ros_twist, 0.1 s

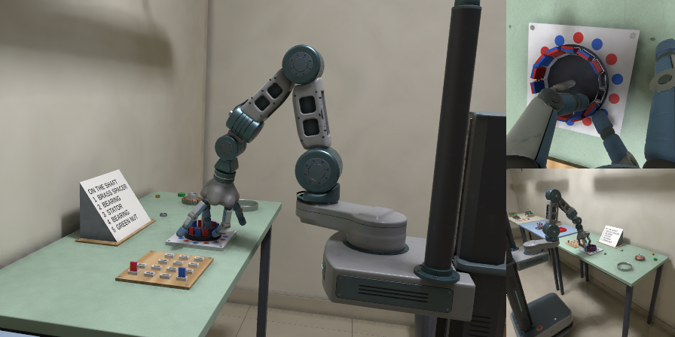R 514 -127 48, 22 -16 -96, -77 58 -27, 13, tips 0 -16 158, 110 0 150, 0 16 158, -109 0 150. Base. Camera 106 1176 456, 22 -96 -16, -97 -23 5

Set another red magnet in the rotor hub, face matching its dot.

twist: {linear: {x: 0.000, y: -0.001, z: 0.004}, angular: {x: 0.00, y: 0.00, z: 0.00}}
gripper: {position: 0.014}
thumb: {thumb_x: 0.000, thumb_y: 0.000, thumb_z: 0.000}
index: {index_x: 0.019, index_y: 0.000, index_z: -0.020}
middle: {middle_x: 0.000, middle_y: 0.000, middle_z: 0.000}
ring: {ring_x: -0.028, ring_y: 0.000, ring_z: -0.022}
cmd_vel: {linear: {x: 0.000, y: 0.000}, angular: {z: 0.00}}
